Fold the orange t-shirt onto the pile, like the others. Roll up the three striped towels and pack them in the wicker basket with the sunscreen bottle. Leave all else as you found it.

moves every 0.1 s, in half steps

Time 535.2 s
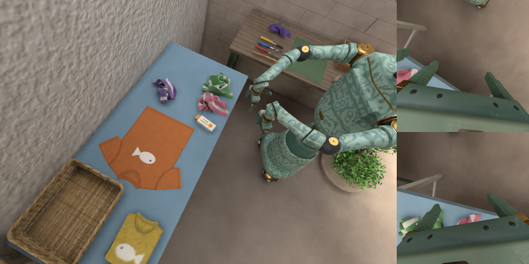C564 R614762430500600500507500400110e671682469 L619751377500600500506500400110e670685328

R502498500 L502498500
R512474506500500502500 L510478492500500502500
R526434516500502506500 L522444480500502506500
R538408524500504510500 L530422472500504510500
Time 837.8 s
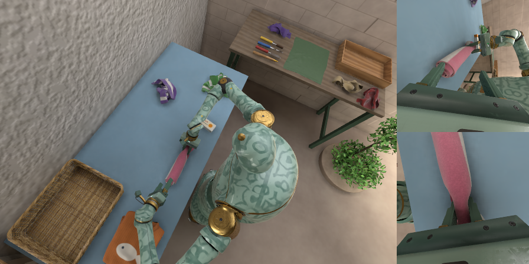C564 R511783347482590461410500543024e562712424 L486761298539542582565424508081e491707193

L500498500536538574504
L502500500536538574500
L502500502532536572500
L506504510510528552500
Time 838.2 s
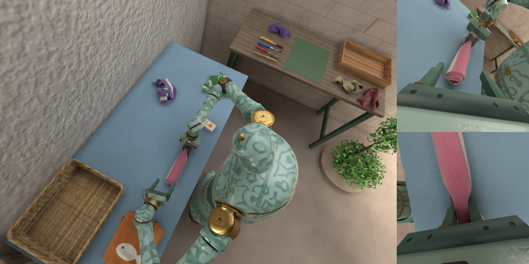C564 R511783347482590462410500543024e562712424 L487762298538544581592471473085e492709193

L512508516488518530500
L514510518478510522500
L514510518476508522500
L514508518478510522500
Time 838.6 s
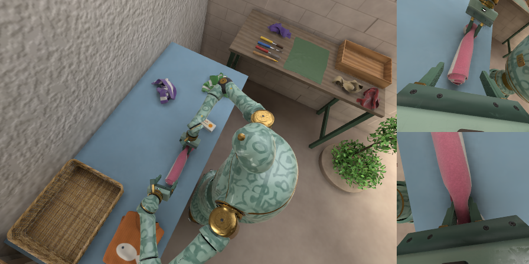C564 R511783347482590462410500543024e562712424 L490764302536563569593483468085e487707197

L514508518478510522500
L512508518476510522500e466482540
L512508518476510522500
L512508516476510522500
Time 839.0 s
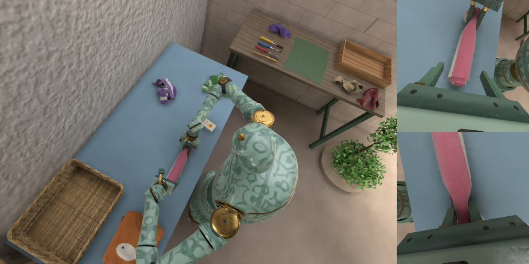C564 R511783347482590461410500543024e562712424 L492766306529579554592492462085e480704206

L512508516478510522500
L510506518478508522500
L510506516478508522500
L506502510486506514500
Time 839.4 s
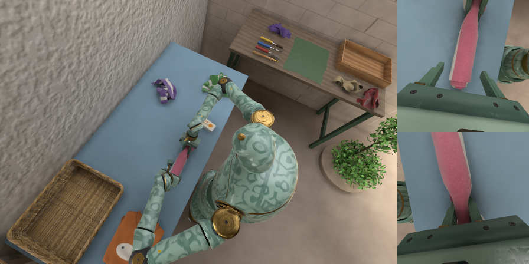C564 R511783347482590461410500543024e562712424 L494768310518590539590500457085e473701218

hold
hold
hold
L504516502
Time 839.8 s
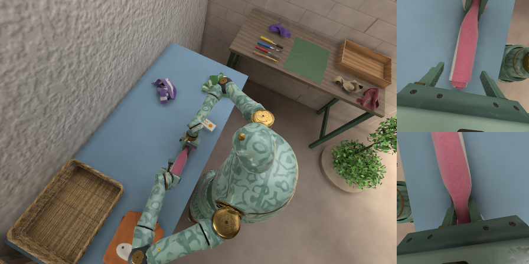C564 R511783347482590461410500543024e562712424 L494768310518591538590501457085e472701220

L506532506
L506536506
L508536506500500500497
L508536506
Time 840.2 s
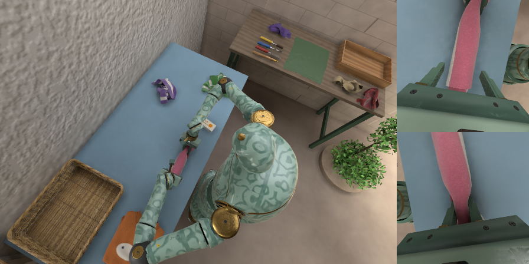C564 R511783347482590461410500543024e562712424 L496776312518591538590500457082e472706223

L506536506
L508536504
L506534504
L504520504
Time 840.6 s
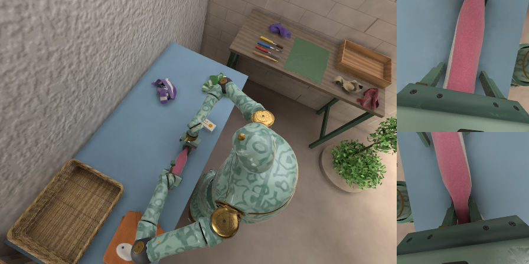C564 R511783347482590461410500543024e562712424 L497784313518591538590500457082e472710225

hold
hold
L500498498500500500489
hold
hold
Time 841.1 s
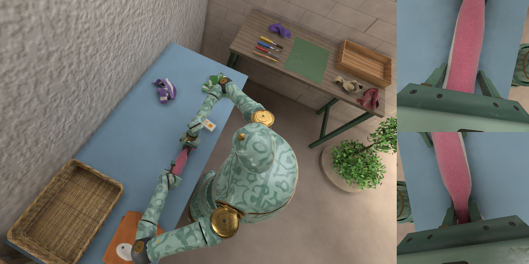C564 R511783347482590461410500543024e562712424 L497784313518591538590500457071e472711225

hold
L500500500500500500490
hold
hold
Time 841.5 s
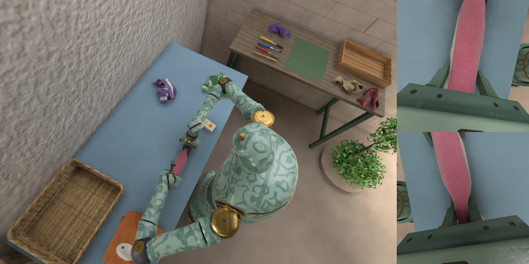C564 R511783347482590461410500543024e562712424 L497784313518591538590500457061e472711225

L502500500500500500490
hold
hold
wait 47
L500498500500500500490
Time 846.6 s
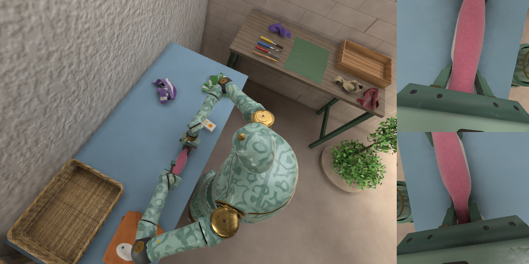C564 R511783347482590461410500543024e562712424 L497784313518591538590500457052e472711225

hold
L500500500500500500497
hold
hold
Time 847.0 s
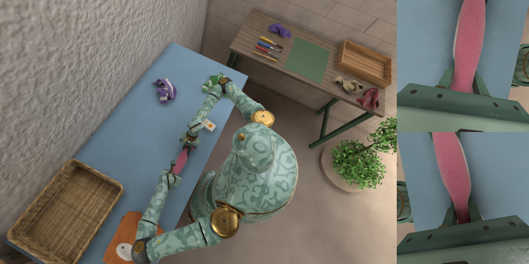C564 R511783347482590461410500543024e562712424 L497784313518591538590500457040e472711225

L502500500500500500490
hold
hold
L500500500500500500490
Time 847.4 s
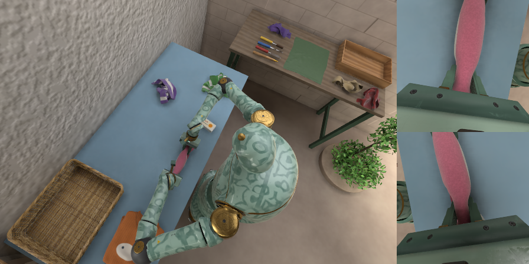C564 R511783347482590461410500543024e562712424 L497784313518590538590500457031e472711225

hold
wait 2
L500502498500500500496
hold
hold
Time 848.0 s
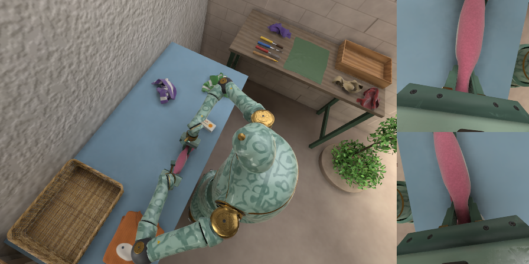C564 R511783347482590461410500543024e562712424 L497784313518590539590500457023e472711225

R500490500 L498490502e496488506
R500478502500500500506 L496480502
R500472502 L496474502
R500472500 L496470502
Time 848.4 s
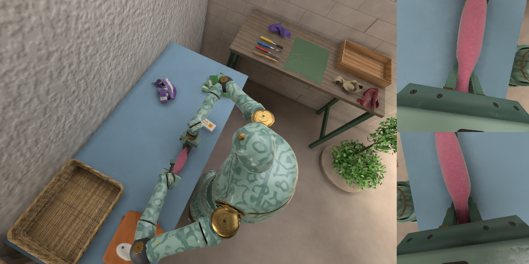C564 R511780347482590461410500543023e562710425 L496780313518590539590500457023e472708225

R500472498 L496472502
R496470502 L490470506
R482460512 L478458512500500502500
R466448520502500502500 L464446520500500504500
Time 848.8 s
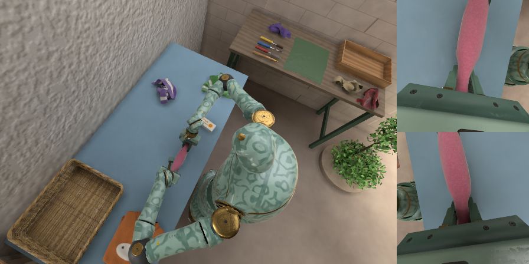C564 R509772348482590461410500543023e562706426 L493773315518590539590501457023e471704225

R458442524502500504500 L458442524502500504500
R456440524502500506500 L458440526502502504500
R456440524 L458442524502500504500
R456440524502500504500 L458440524502500506500
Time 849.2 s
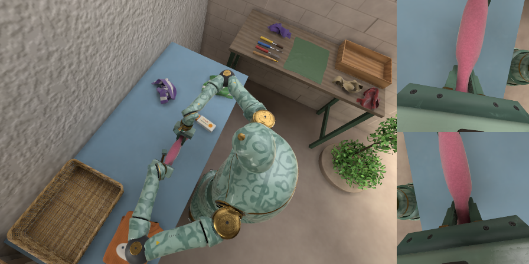C564 R500759354479590463410497543023e561698426 L484760320515591540590504457023e470697228

R458442524504500504500 L458440524502500506500
R458442524502500506500 L458442524502500504500
R458442524502502506500 L458440524502500504500
R460446524502502504500e488466492 L462446522502500504500
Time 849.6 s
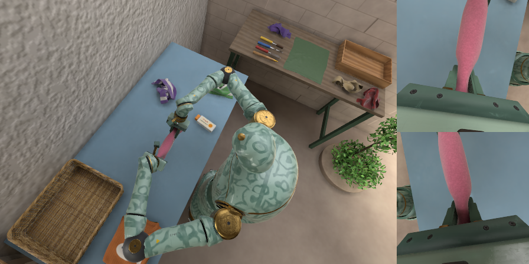C564 R490746359476590464410493543023e559692425 L474747325512590541590507457023e469691231

R476466514 L476466514502500504500
R494488504 L492488504
hold
hold
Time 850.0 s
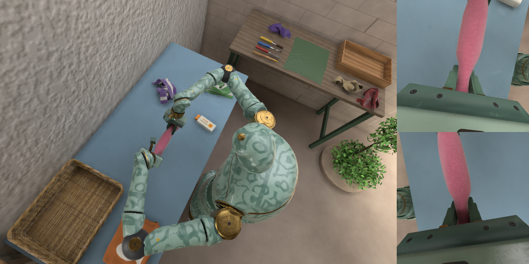C564 R487742361475590465410492543023e558688425 L471742327511590541590509457023e468689233

R500500500
hold
hold
B500503500
B501509500
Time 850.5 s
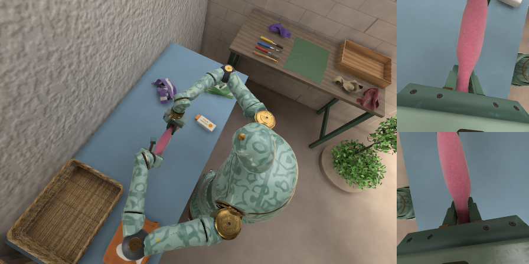C564 R487742360475590464410492543023e558689424 L471742327511590541590509457023e468689232

B501517500
B502525500
B503532500
B503538500
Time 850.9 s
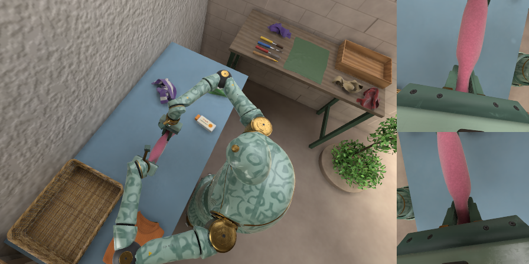C564 R480742350475590464410492543023e553689415 L464742316511590541590509457023e463689223

B503543499
B503549499
B504555500
B504558500
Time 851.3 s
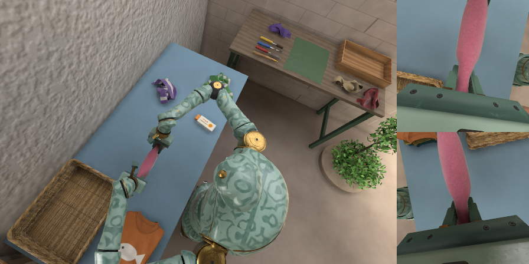C564 R469742330475590465410492543023e542689396 L453742296511590541590509457023e452689205

B504561500
B505563500
B505565499
B505565499
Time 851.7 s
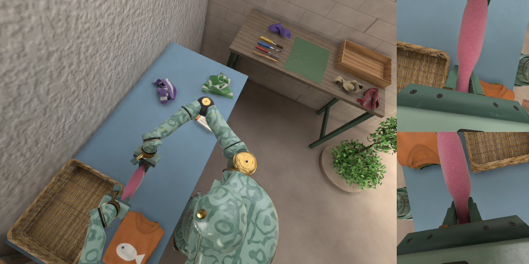C564 R455742305475590465410492543023e528689372 L439743272511590541590509457023e438689180

B505564500
B505563500
B504560500
B504556500
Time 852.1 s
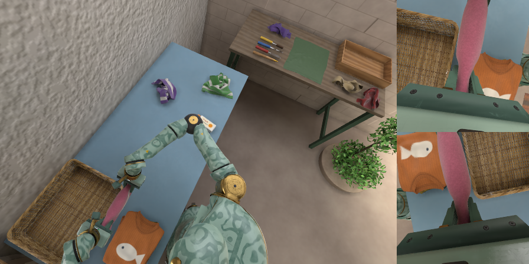C564 R443742284475590465410492543023e515689348 L427743251511590542590509457023e424689156

B504553500
B503548500
B503542499
B503535499
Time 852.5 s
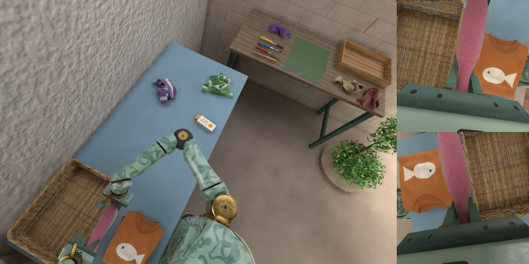C564 R431742264475590465410492543023e504689329 L415742230511590542590509457023e413689138

B502528500
B502522500
B501514500
B500507500
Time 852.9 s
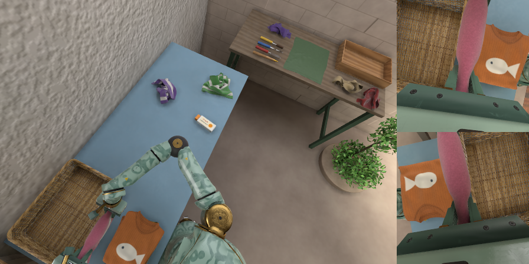C564 R427742257475590465410492543023e499689321 L411743223511590542590509457023e408689129

hold
hold
hold
hold
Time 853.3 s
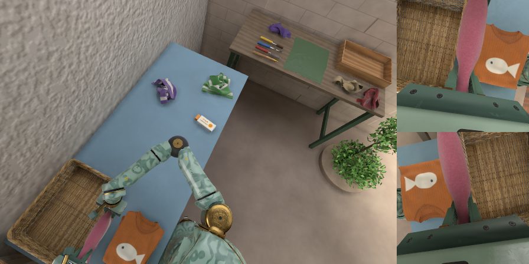C564 R427742257475590465410492543023e499689320 L411743223511590541590509457023e408689129

R468500516504500508500 L468498516504500508500
R434500532508500516500 L434498532508500516500
R422500538508500518500 L422502538508500518500
R422500538510500518500 L420500536508500518500
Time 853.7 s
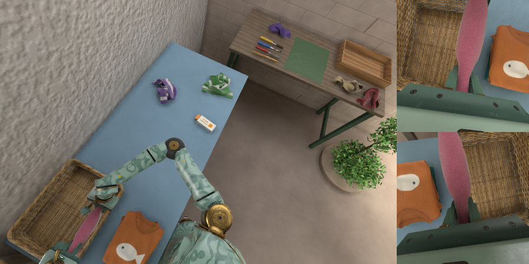C564 R413742264466589469411481542023e495689318 L397743230502589546588520457023e407689133

R424498538510502520500 L422498536510500518500
R422498538510502520500 L422498538510500518500
R422498540510500520500 L422498538510500518500
R422500540510500520500 L422500536510498520500
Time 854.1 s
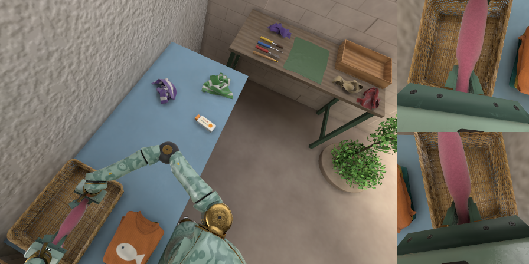C564 R396743272454585475415466540023e489691314 L380743238491585551585534459022e407692140

R430514534510502518500 L430514534510498520500
R436530530508502518500 L436530530508500518500
R440538530508500520500 L440538528508500518500
R440538530508500520500 L440540528510500520500
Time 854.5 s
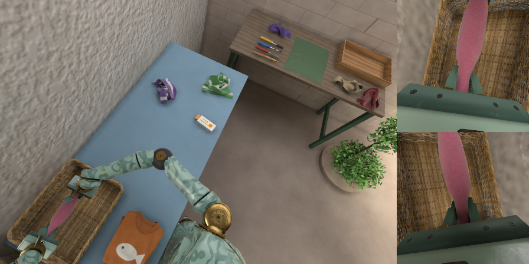C564 R383748278445581479419455538022e484697309 L367749244482581556580545461022e407697148

R442538530510500518500 L440538528510500520500
R442538528510500518500 L440538528510498518500
R440538528508502518500 L440538530510498518500
R438536528508502520500 L442538530508500518500
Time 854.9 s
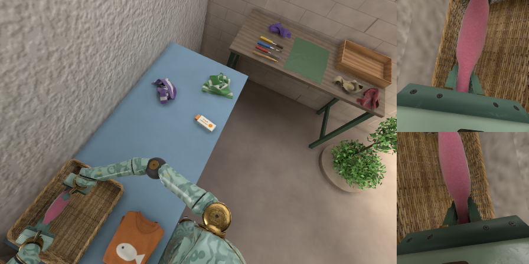C564 R369759285434574484427442535022e478705301 L352759251471573561573559465022e409706157

R438536530510500520500 L440538528508500518500
R444536528508500518500 L444536526508498518500
R466536518506502512500 L466536516506498512500
R488532506 L490532504
